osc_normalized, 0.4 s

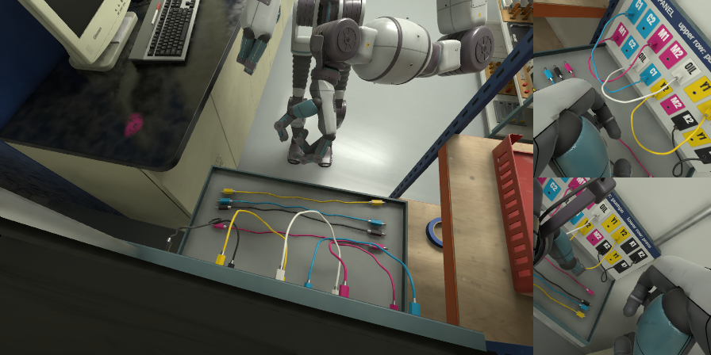R 517 -171 1131, 4 -31 -95, 99 -9 7, 17, tips 24 32 133, 25 84 135, 8 55 93. L 671 -74 1021, 49 -71 -50, -59 -69 41, 17, tips 24 -32 133, 26 -84 135, 9 -54 93. Base. Camera 1015 -30 1539, -45 -14 -88, -15 99 -7

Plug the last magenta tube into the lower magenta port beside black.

[0.000, 0.000, 0.000, 0.000, 0.000, 0.000, 0.72, 0.000, 0.000, 0.000, 0.000, 0.000, 0.000, 0.000, 0.000, 0.000, -0.104, -0.267, -0.434, 0.151, -0.217, -0.365, 0.71, 0.000, 0.000, 0.000, 0.000, 0.000, 0.000, 0.000, 0.000, 0.000, 0.000, 0.000, 0.000]
